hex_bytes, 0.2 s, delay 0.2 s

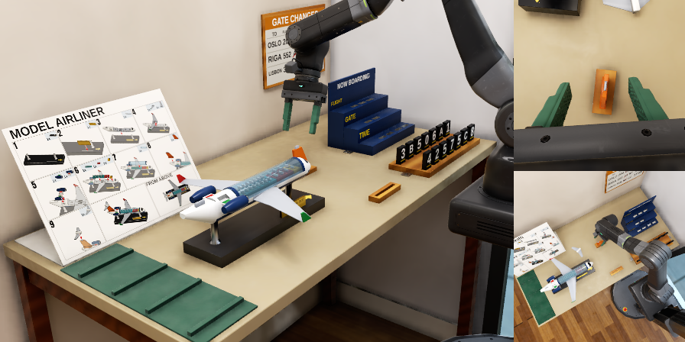R 95 459 1514, -18 93 -33, -87 0 49, 66. Base. Camera 596, -1 36 93, 100 4 0

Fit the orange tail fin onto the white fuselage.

7BE80E8507E080E836660800800800
